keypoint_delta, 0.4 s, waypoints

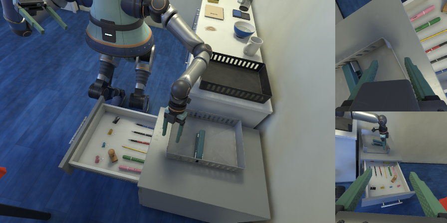R -382 380 616, 73 41 -54, -49 -23 -84, 80. L 92 653 336, -3 94 -35, -84 17 52, 56. Camera 1343, 10 81 58, 99 -12 0

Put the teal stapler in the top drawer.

R500500500 L637484507501495477522507526
